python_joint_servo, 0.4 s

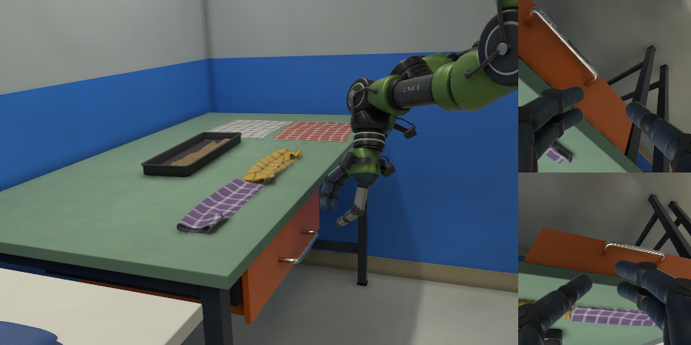R joints -46 -24 104 -49 -82 -47, 348 -106 880, 43 14 -89, -35 94 -3, 22, tips 0 -20 145, 12 18 146, -12 19 147. L joints -41 -13 91 -19 -98 2, 355 89 831, 47 0 -88, -62 72 -32, 40, tips 0 29 146, 12 -28 147, -12 -28 147. Torso joints 789. Base. Camera 123 1031 1204, 37 -88 -28, -93 -37 -5
right.servo_j([-0.801, -0.427, 1.823, -0.856, -1.423, -0.817])
right.gripper.move(0.022)
right.move_thumb(0.000, -0.020, 0.145)
right.move_index(0.012, 0.018, 0.146)
right.move_middle(-0.012, 0.019, 0.147)
left.servo_j([-0.708, -0.223, 1.591, -0.339, -1.719, 0.037])
left.gripper.move(0.040)
left.move_thumb(0.000, 0.029, 0.146)
left.move_index(0.012, -0.028, 0.147)
left.move_middle(-0.012, -0.028, 0.147)
torso.move(0.789)
base.move(0.000, 0.000, 0.000)

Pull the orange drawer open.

right.move_thumb(0.000, -0.021, 0.145)
right.move_index(0.012, 0.019, 0.146)
left.servo_j([-0.719, -0.161, 1.445, -0.201, -1.544, 0.345])
